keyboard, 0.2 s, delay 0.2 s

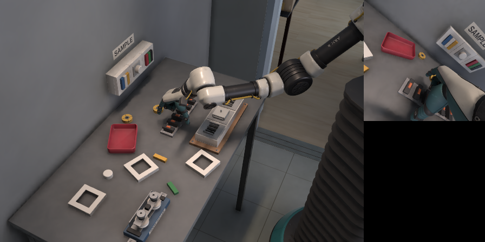R -32 990 1085, 0 100 0, -89 0 46, 72, tips 15 -12 123, 15 105 124, 6 44 75, -10 40 66, -21 39 60. Base. Camera 1042, 0 68 73, 100 0 0

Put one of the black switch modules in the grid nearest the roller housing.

> a1 f11 x22 thumb 0 18 2 index -1 -19 2
